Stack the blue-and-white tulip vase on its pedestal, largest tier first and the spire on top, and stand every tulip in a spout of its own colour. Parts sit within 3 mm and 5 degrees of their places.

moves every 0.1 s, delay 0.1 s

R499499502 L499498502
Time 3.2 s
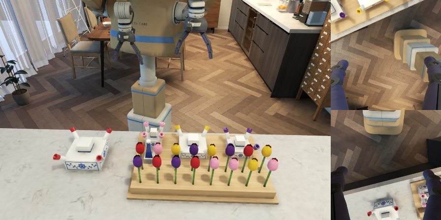C535 R452605514500600500593500463126t500426646i500574647e405526539 L529582475500600500407500537126t500575646i500426647e566505516

R499496502 L499496502e496494502
R499489502e501498497 L499489502e493481507
R499481502e501490496 L499480502e490470510
R499474502e502481499 L499473502e489465511
R499472502e502476501 L499471502e489466511
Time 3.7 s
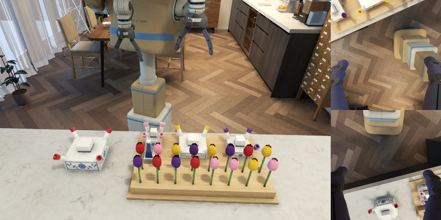C535 R452598514500600500593500463126t500426646i500574647e405522538 L528575475500600500407500537126t500575646i500426647e563495520

R500473502e502476501 L500473502e491470508
R500478502e502479500 L500478502e496476502
R500485502e501484498 L500485502e500481496
Le501490495
hold
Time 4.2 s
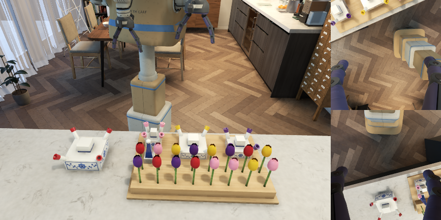C535 R452589514500600500593500463126t500426646i500574647e405512538 L529566475500600500407500537126t500575646i500426647e561483522

hold
hold
hold
L499498502 B501500499
B504499496
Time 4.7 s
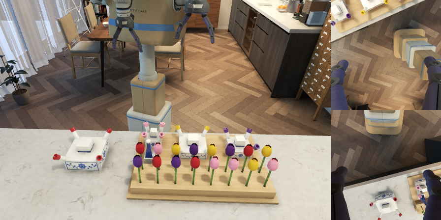C535 R452589514500600500593500463126t500426646i500574647e405513538 L529566475500600500407500537126t500575646i500426647e561483522

B511497489
B518495482
B524494475
B530493469
B535491465
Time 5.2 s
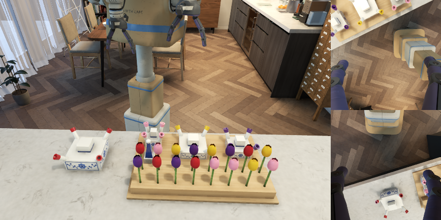C535 R441589507500600500590500457126t500426646i500574647e395513534 L514566463500600500410500544126t500575646i500426647e550483507

B538490462
B541489458
B542488456
B543488456
B542488458
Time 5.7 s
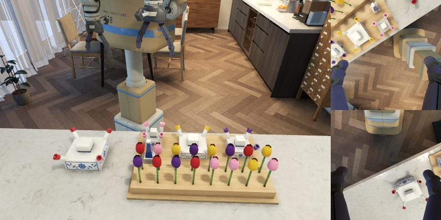C535 R416589495500600500583500444126t500426646i500574647e375513529 L482566440500600500418500557126t500575646i500426647e524483479

B539489460
B537490463
B532492467
B528493472
B521495479
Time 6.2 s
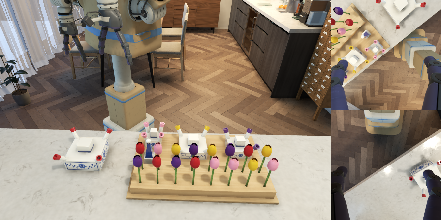C535 R393589488500600500575500434126t500426646i500574647e358512527 L452566425500600500425500567126t500575646i500426647e499483458

B514497486
B507498492
hold
hold
hold
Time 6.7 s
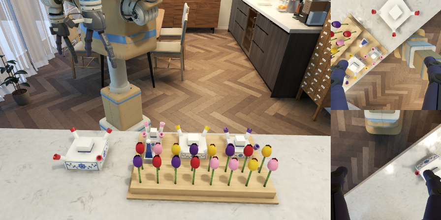C535 R389589488500600500573500432126t500426646i500574647e354512527 L446566423500600500427500569126t500575646i500426647e494483454

hold
hold
hold
hold
hold
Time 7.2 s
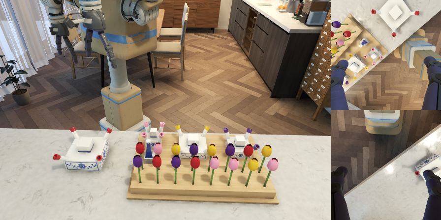C535 R389589487500600500573500432126t500426646i500574647e354512527 L446566423500600500427500569126t500575646i500426647e493483454

L509506501500497500500t500492500i500508500e506507492
L517514499500494500500t500488500i500512500e515515485
L525522497501488499500t500489500i500512500e521522481
L528526496501483499500t500491500i500511500e522523483
L526526497501481499500t500493500i500511500
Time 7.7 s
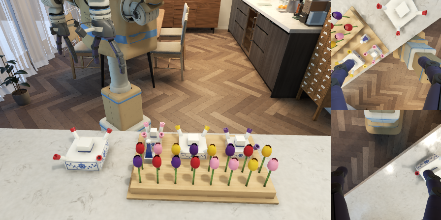C535 R389589487500600500573500432126t500426646i500574647e354513527 L455575421500600502417499556106t500562646i500439647e502491448

L523524498501480499500i500511500
L522524499501480499500t500495500i500511500
L521523498501480499500t500494500i500511500
L521523497501480500500t500493500i500510500
L521524497501480500500t500492500i500504500
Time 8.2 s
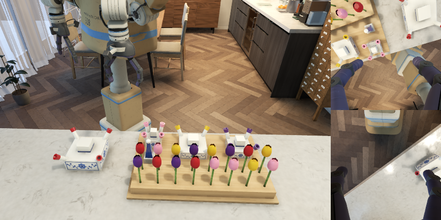C535 R389589487500600500573500432126t500426646i500574647e354513527 L466588419500600505403499523080t500552646i500455647e511501444

L521525498501480500500t500492500i500504500
L520525498501480499500t500492500e513517496
L520524498500480500500t500501500i500507499e510515498
L521525498500480500500t500490499i500524496e514516500
L521525498501480500500t500500499i500502500e514522498
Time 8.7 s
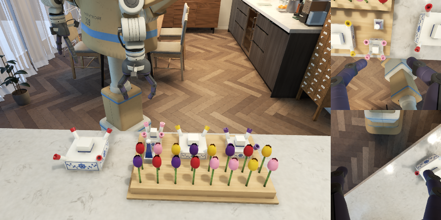C535 R389589487500600500573500432126t500426646i500574647e354512527 L477602417497600507401498486063t500544646i500465646e520511443

R500499502 L521525498501481500500t500485498i500513498e513522499
L521525498501480500500t500502500i500487501
L521525499501480500500i500490501
L521524500501480500500t500506501
L521523500500480500500
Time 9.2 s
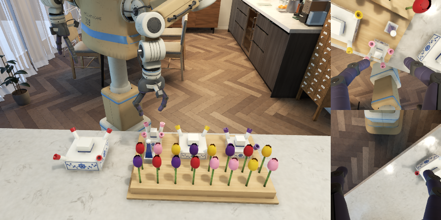C535 R389589487500600500573500432126t500426646i500574647e354513527 L488616415494599508412499452063t500541646i500461647e526520444

L521523500500480501500
L522523500500480501500
L523522501501480501500
L523521502501480501500
L523520502501480501500
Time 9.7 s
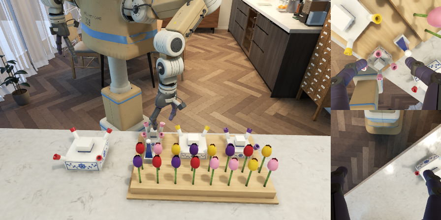C535 R389589487500600500573500432126t500426646i500574647e354513527 L500629414490599507435499424065t500541646i500460647e530523446

L523518503500480501500
L523516504500480501500
L524514505501480501500
L524512505501480501500
L525512506500480501500
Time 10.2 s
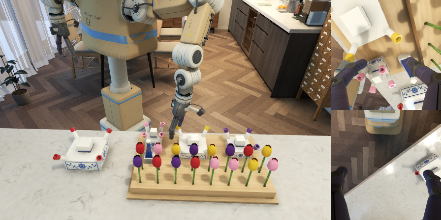C535 R389589487500600500573500432126t500426646i500574647e354513527 L512638415485599505466500406065t500541646i500459647e532525448

L527509508500481501500
L528506509500483501500
L528504510500486501500
L524502510500490501500
L515505507500494500500
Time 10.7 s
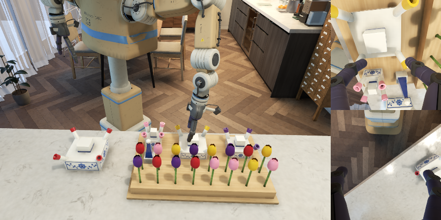C535 R389589487500600500573500432126t500426646i500574647e353513527 L525642419483598501494500400065t500541646i500459647e534524451

L506508504
L501506502
hold
hold
hold
hold
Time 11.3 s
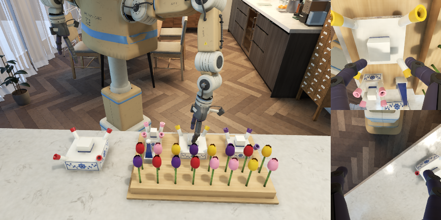C535 R389589487500600500573500432126t500426646i500574647e353513527 L527645420483599501496500400065t500541646i500459647e534526450

hold
L499497503
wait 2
L500498502
hold
L500499502
L499504507
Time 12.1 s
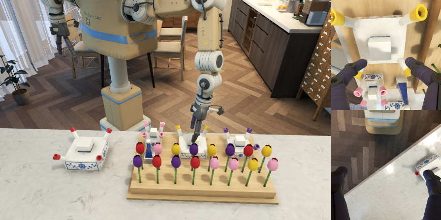C535 R389589487500600500573500432126t500426646i500574647e354513527 L527644420483599501496500400065t500541646i500459647e534525450

L499512513
L499519513500499501500
L499524508
L499521503500500500500
L500516501
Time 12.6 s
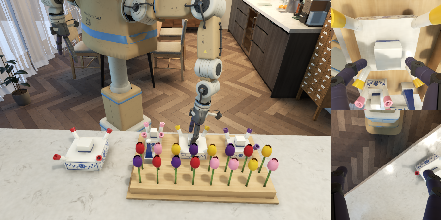C535 R389589487500600500573500432126t500426646i500574647e354513527 L526654424482598501496500400065t500541646i500459647e534533448

L500509501
L500503502
hold
hold
Lt500496500i500503500
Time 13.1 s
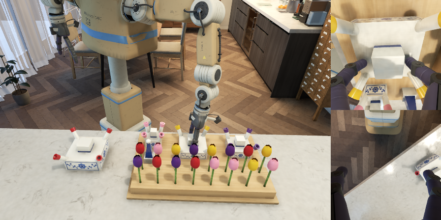C535 R389589487500600500573500432126t500426646i500574647e353513527 L527657424482598501496500400065t500541646i500459647e534535447

Lt500495500i500505500
Lt500495500
Lt500495500i500505500
Lt500495500i500505500
Lt500495500i500505500
Lt500495500i500505500
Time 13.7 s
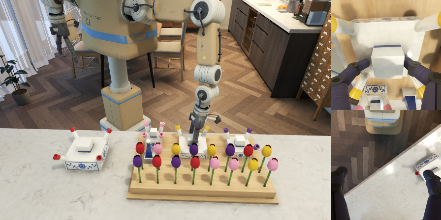C535 R389589487500600500573500432126t500426646i500574647e354513527 L527657424482598501496500400051t500534646i500466647e534535447

Lt500499500i500505500
Li500506500
Li500506500
Li500506500
Li500506500
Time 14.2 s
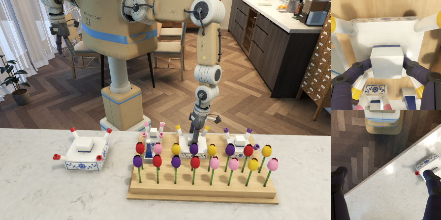C535 R389589487500600500573500432126t500426646i500574647e353513527 L527657424482598501496500400043t500532646i500473647e534535447

Lt500491498i500511497
Lt500480494i500525490
L500498501t500471489i500537481
L500491502t500471490i500538481
L500483502t500471490i500538481
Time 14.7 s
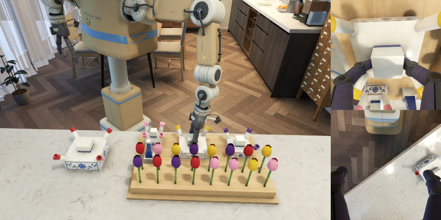C535 R389589487500600500573500432126t500426646i500574647e354513527 L527657424482598501496500400037t500530646i500476646e534534447

L499472502
L497463503
L489456504
L479453506
L468457508502499502500
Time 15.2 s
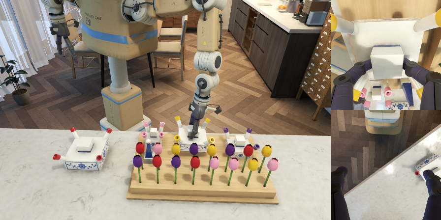C535 R389589487500600500573500432126t500426646i500574647e353513527 L524641424483598501496500400037t500530646i500476647e534519453

L459463509504497505500
L452472509506495507500
L449480508507495509500
L448487507507495509500
L446491506507495508500e502519490
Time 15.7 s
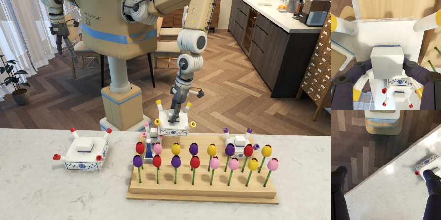C535 R389589487500600500573500432126t500426646i500574647e354513527 L501627428473596507502508400037t500530646i500476647e533514455

L445494504506496506500e501523486
L444496503504497505500e496526481
L444498502502498504500
L444498499501499502500
L443498497
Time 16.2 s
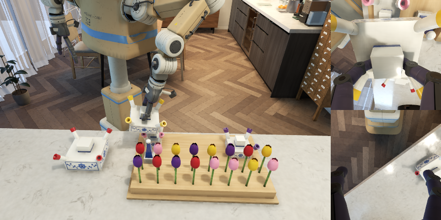C535 R389589487500600500573500432126t500426646i500574647e353512527 L472626429464592513507517402037t500530646i500476647e531529446

L444499495499500500500
L445500493497501498500
L445499491496502497500e451569471
L444499489495504495500e436547469
L443499487493506493500e428516468
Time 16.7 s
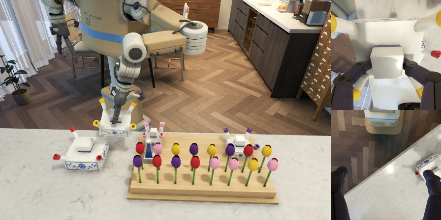C535 R389589487500600500573500432126t500426646i500574647e354512527 L443627424467594511506514401037t500530646i500476647e512560431

L447499486492506492500e431494473
L452499483492505492500e435487480
L462503484493504493500e446488488
L473506487495503495500e459491494
L486509492497502498500e478495498
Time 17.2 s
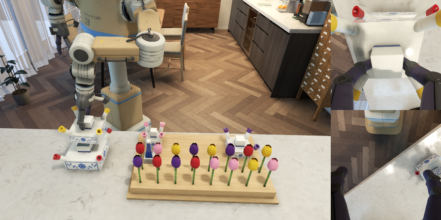C535 R388589487500600500573500432126t500426646i500574647e354512527 L419630416481598503497502400037t500530646i500476647e481556422

L495511498e490496499
L500508501e496497499
hold
hold
hold
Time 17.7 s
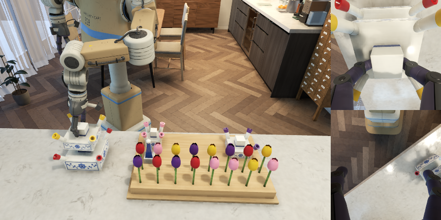C535 R389589487500600500573500432126t500426646i500574647e354512527 L416634414482598502496501400037t500530646i500476647e479555421

L499499502499500498500
L499502502499500495500
L499505502e486498500
L500507502500500497500e491497500
L501507502e494498500
